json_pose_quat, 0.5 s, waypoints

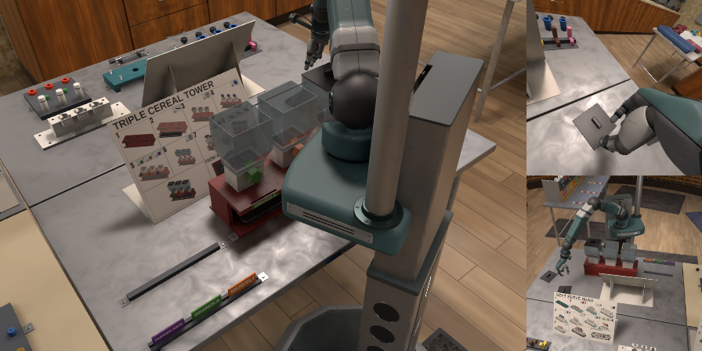R 438 -518 982, 20 28 -94, 9 -96 -27, 17, tips 15 25 124, 15 69 125, 7 43 74. Base. Camera -217 823 1811, 40 -63 -66, -86 -51 -4
{"arm": {"position": [0.438, -0.518, 0.982], "rotation": [0.139, -0.984, -0.030, -0.106], "gripper": 0.017, "thumb": [0.015, 0.025, 0.124], "index": [0.015, 0.069, 0.125], "middle": [0.007, 0.043, 0.074]}, "base": [0.000, 0.000, 0.000]}

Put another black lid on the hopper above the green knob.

{"arm": {"position": [0.464, -0.553, 0.901], "rotation": [0.023, -0.982, -0.165, -0.084], "gripper": 0.016, "middle": [0.006, 0.043, 0.074]}}
